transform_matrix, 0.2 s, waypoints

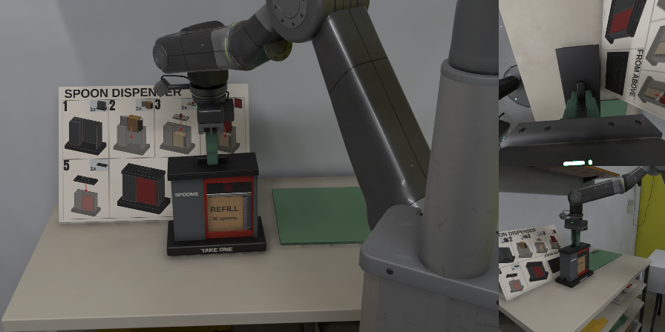R 356 556 197, 5 1 -100, 83 56 5, 13. Base. Camera -593 -61 715, 79 44 -43, 49 -87 0
matrix: -0.558 0.829 0.049 0.356 0.830 0.558 0.010 0.556 -0.020 0.046 -0.999 0.197; gripper: 0.013
base: 0.000 0.000 0.000

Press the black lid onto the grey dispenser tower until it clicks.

matrix: -0.558 0.828 0.054 0.358 0.830 0.558 0.013 0.556 -0.019 0.052 -0.998 0.194; gripper: 0.000
